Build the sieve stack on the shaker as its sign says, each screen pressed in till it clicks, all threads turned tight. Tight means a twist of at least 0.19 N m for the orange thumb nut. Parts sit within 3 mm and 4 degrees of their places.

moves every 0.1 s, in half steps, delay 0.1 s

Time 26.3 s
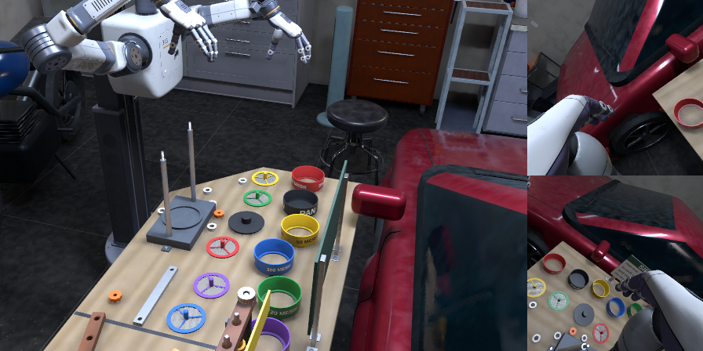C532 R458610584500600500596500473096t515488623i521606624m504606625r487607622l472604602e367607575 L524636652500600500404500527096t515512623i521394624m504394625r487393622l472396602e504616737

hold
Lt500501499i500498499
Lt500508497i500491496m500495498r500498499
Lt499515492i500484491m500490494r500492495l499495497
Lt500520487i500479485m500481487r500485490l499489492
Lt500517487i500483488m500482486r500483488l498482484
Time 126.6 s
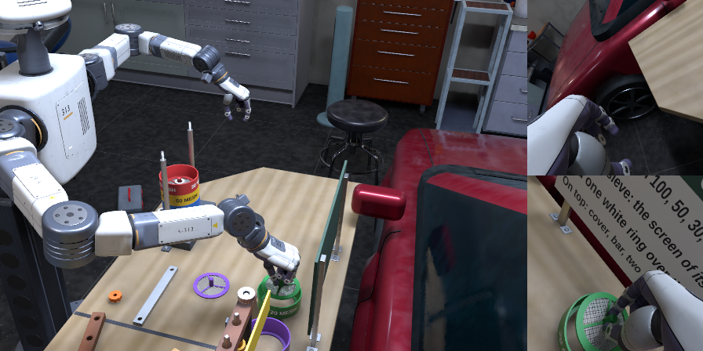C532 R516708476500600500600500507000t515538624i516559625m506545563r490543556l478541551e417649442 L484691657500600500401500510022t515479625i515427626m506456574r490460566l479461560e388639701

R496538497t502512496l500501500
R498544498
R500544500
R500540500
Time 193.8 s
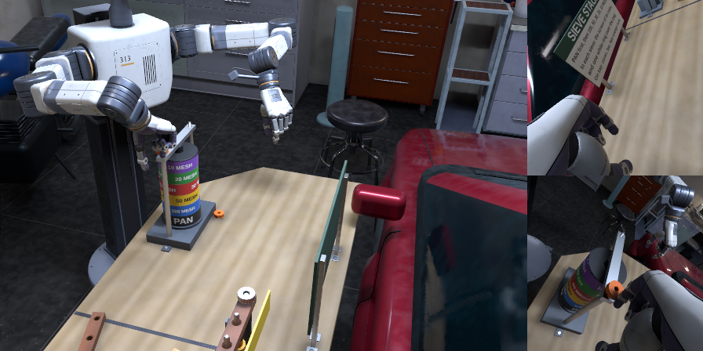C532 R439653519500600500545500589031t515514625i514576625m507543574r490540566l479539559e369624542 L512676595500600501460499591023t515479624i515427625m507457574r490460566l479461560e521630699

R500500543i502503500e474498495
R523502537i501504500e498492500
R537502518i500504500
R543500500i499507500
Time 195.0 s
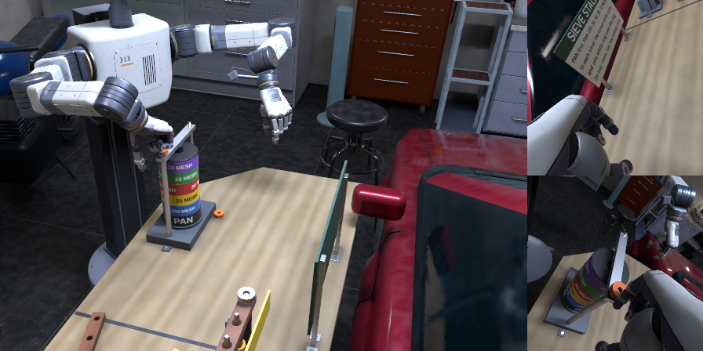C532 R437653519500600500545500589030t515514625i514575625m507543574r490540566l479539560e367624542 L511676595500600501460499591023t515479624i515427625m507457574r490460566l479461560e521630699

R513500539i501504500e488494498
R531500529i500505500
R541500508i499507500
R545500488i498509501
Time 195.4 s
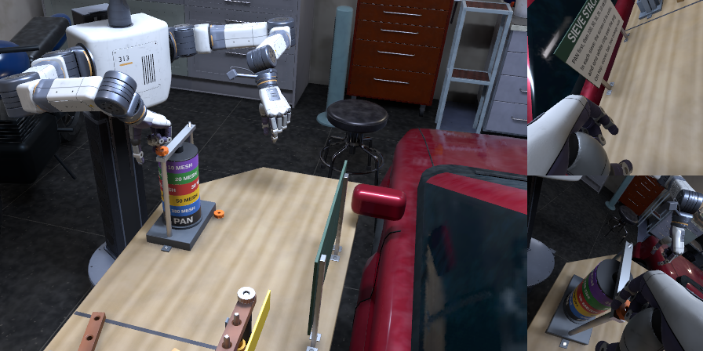C532 R437653527500600500544501590029t515514625i518573625m507543574r490540566l479539560e363624542 L511675596500600500460500591023t515479624i515427625m507457574r490460566l479461560e521630699

R535502466i496502500
R513504456i497497500
R485502460i498494500
R464498475i500493500
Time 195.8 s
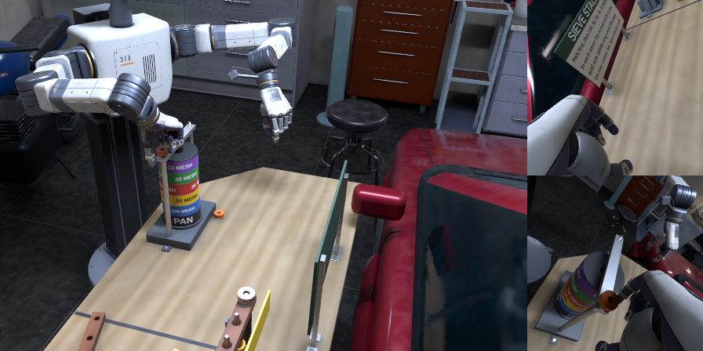C532 R444653522500600500544500590036t515514625i514585625m507543574r490540566l479539560e372624543 L512676596500600501459500591023t515479624i515427625m507457574r490460566l479461560e521630699

R458498496i502493500
R457500520i502495500
R474500538e453500491
R497500544i501503501e473496495
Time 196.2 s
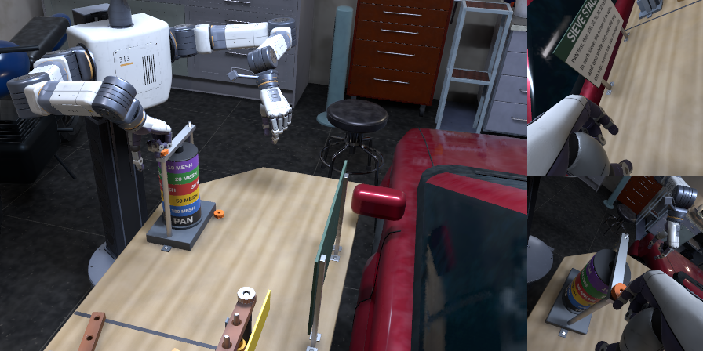C532 R437653520500600500545500590030t515514625i514574625m507543574r490540566l479539560e366624542 L511676595500600501460500591023t515479624i515427625m507457574r490460566l479461560e521630699

R522500535i500505501e502496498
R539500520i500507501
R545500499i498509500
R545502478i498510500
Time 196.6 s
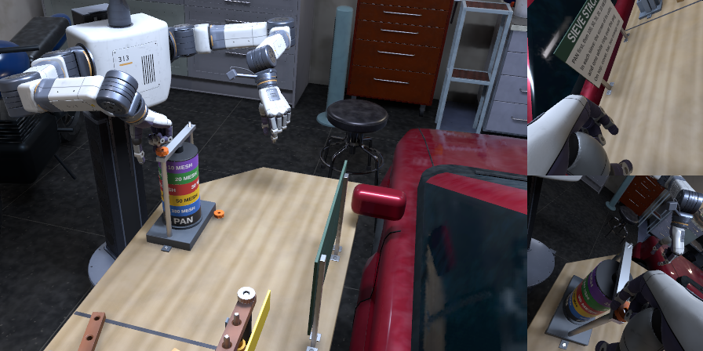C532 R437653527500600500543501590029t515514625i518573626m507543574r490540566l479539560e364624542 L510675596501600500460500591023t515479624i515427625m507457574r490460566l479461560e521630699

R526504460i498500499 L507504497500500502500
R501504455i498496499
R472500466i498494500
R458498486i499492500
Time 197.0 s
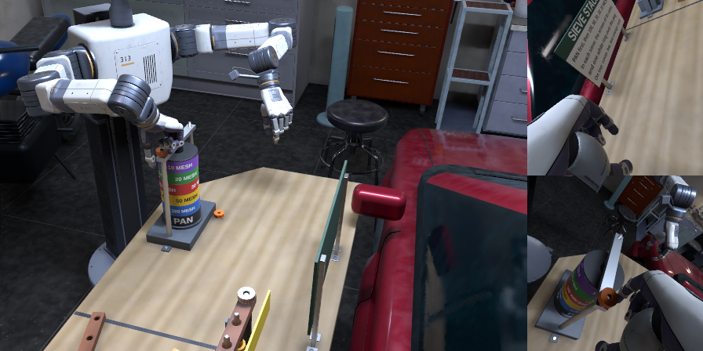C532 R444653521500600500544500590036t515514625i515586625m507543574r490540566l479539560e373624543 L512676596500600500459500591023t515479624i515427625m507457574r490460566l479461560e521630699

R456498508i502492500
R459500533i502496500e441500488
R478500549i501501500
R501500555i501504501
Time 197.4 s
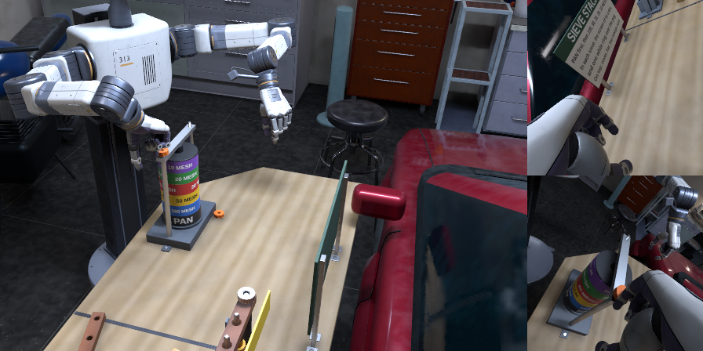C532 R436653521500600500545500589030t515514625i514574625m507543574r490540566l479539560e364624542 L511675595500600500460500591023t515479624i515427625m507457574r490460566l479461560e521630699

R535502540
R553500519
R540500506i500501500
hold
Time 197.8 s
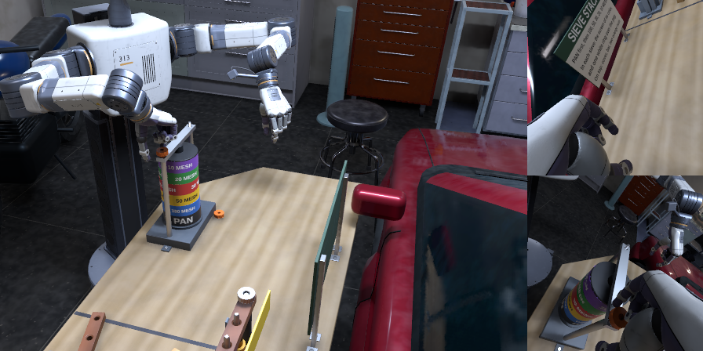C532 R441653530500600499544500590032t515514625i515578626m507543574r490540566l479539560e364624542 L511675596500600500460500591023t515479624i515427625m507457574r490460566l479461560e521630699

hold
hold
R500500500
hold
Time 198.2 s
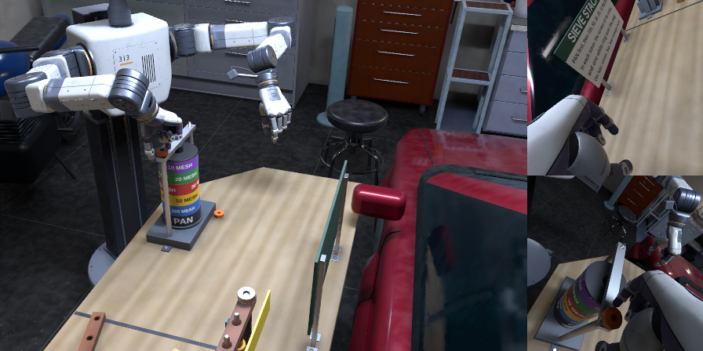C532 R442653530500600500544500590032t515514625i515579625m507543574r490540566l479539560e366624542 L511675596500600500460500591023t515479624i515427625m507457574r490460566l479461560e521630699

hold
R502500500
hold
hold
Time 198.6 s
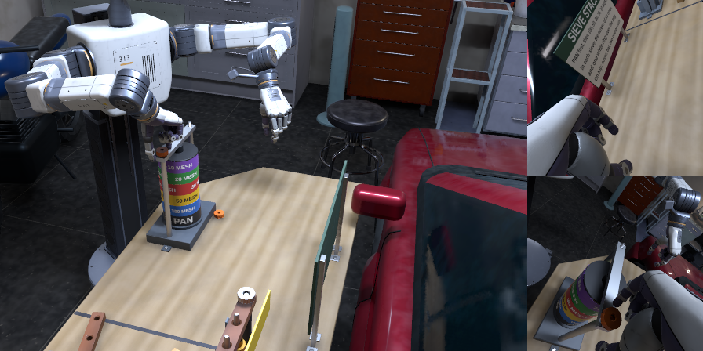C532 R443653530500600500544500590032t515514625i515579625m507543574r490540566l479539560e366624542 L511675596500600500460500591023t515479624i515427625m507457574r490460566l479461560e521630699

hold
R501502504500502500500t500512500i500488500
R502502509500504500500
R503502507500504500500t500512500i500487500
R502500502500504500500t500511500i501487500
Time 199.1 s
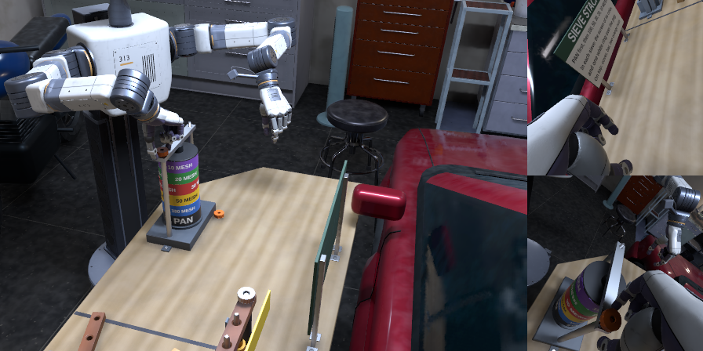C532 R443654531500600500545500589020t515522625i515570626m507543574r490540566l479539560e366624542 L511675596500600500460500591023t515479624i515427625m507457574r490460566l479461560e521630699

R500500500500506500500t500506500i500498500
R500502498500510500500t501514496i502485495m500500498r500500499l500500499
R500502498500532500500t503529488i505470486m500500497r500500497l500500497e466496497
R500502500500556500500t505539481i508460479m500500497
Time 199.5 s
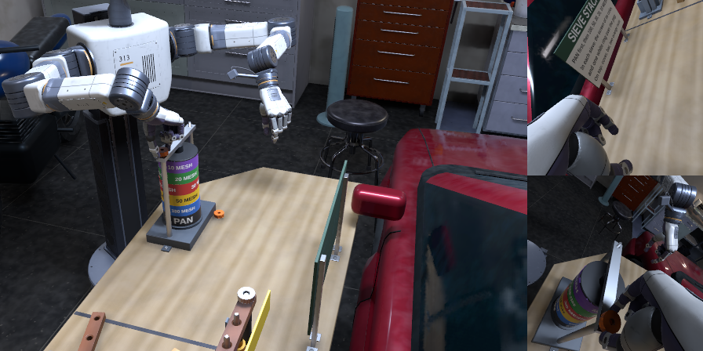C532 R443653531500600499549500587013t515527625i515567626m507543574r490540566l479539559e364624542 L511675596500600500460500591023t515479624i515427625m507457574r490460566l479461560e521630699

R498500500500570500500i507462480m500500497r500500497
R498498500500570498500t505540481i507460479m500500497r500500497l501501498e431490501
R500498500500570498500m500500497l501501498
R500500500500572500500m500500497r500500497l501501498
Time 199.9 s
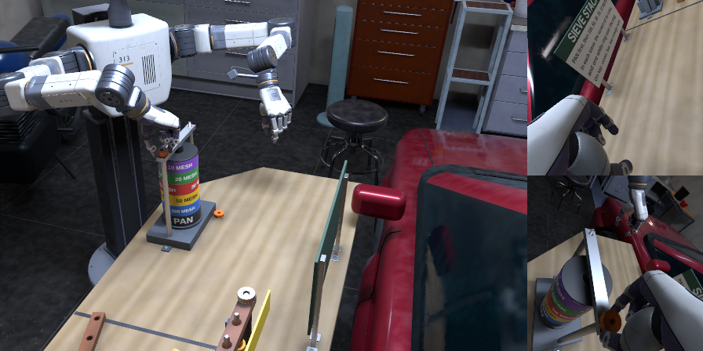C532 R443654531500600499583501556011t516528624i515565625m507543570r490540562l479540556e351623541 L511675596500600500460500591023t515479624i515427625m507457574r490460566l479461560e521630699

R500500500500572500500m500500497r500500497l500500498
R500498502500572498500e459476510
R500500502500572498500m500500497r500501498l500500498
R500500502500572500500
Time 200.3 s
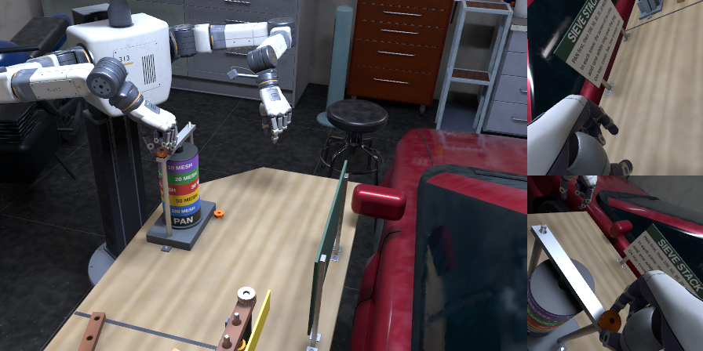C532 R443654531500600500600500506011t516528624i515565625m507543566r490540559l479540554e341620543 L511675596500600500460500591023t515479624i515427625m507457574r490460566l479461560e521630699

R502498500500572500500
R502500500500572500500m500501498r499501499l500501499
R502500502500572500500e517464509
R502498500500572500500
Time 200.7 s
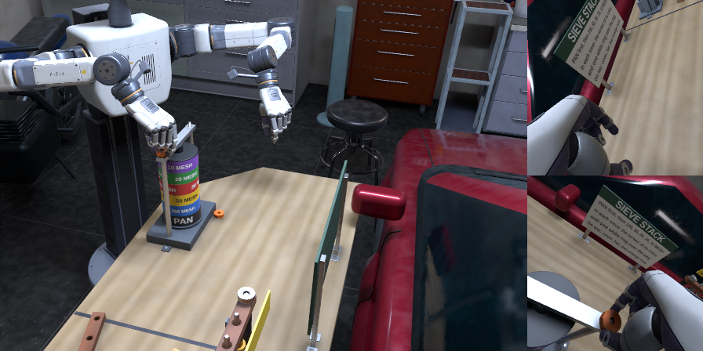C532 R443654531500600500589499455011t516528624i515565625m507544564r490541557l479541552e339614545 L511675596500600500460500591023t515479624i515427625m507457574r490460566l479461560e521630699

R502498500500572502500m500501500r500501499
R502498500500572502500
R502500500500572500500e555464511
R502500500500574500500
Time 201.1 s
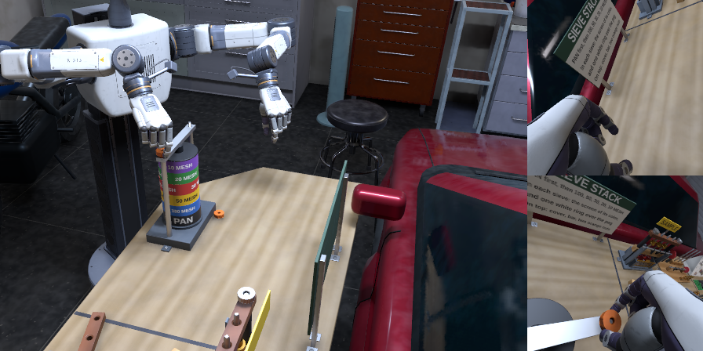C532 R443654531500600500555500416012t516528624i515565625m507545563r490542556l478542552e346607546 L511675596500600500460500591023t515479624i515427625m507457574r490460566l479461560e521630699

R502498500500572502500
R504500501502572502500
R502500500502572502500e570478516
R502498500500572502500
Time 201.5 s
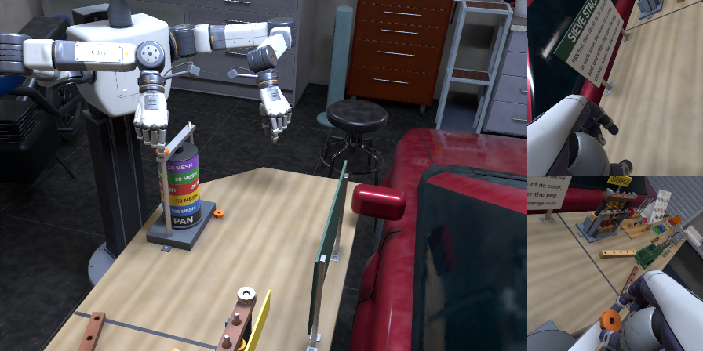C532 R443654531501600500505500400012t515528624i515565625m507545563r490542556l478542551e358602549 L511675596500600500460500591023t515479624i515427625m507457574r490460566l479461560e521630699

R502498500500572502500
R502500500502574500500e569484524
R502500498502572500500e566478529
R502498500500568502500e560484528
